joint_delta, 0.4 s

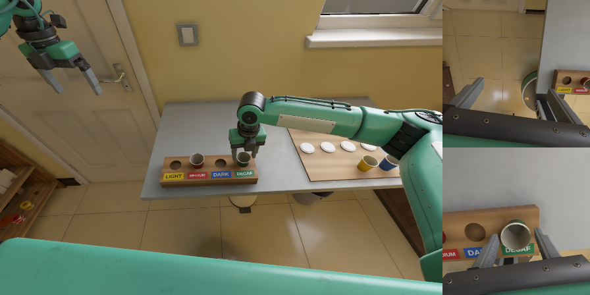R joints 82 25 -90 106 82 -89 68, 521 -39 86, 0 0 -100, 23 -97 0, 62. L joints 115 69 -97 97 -79 105 -151, 544 465 310, 0 0 -100, 0 -100 0, 110. Torso joints 653. Base. Camera 133 9 580, 65 6 -76, 9 -100 0

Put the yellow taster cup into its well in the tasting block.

R539572522536547476463500 L500499500501500500501500
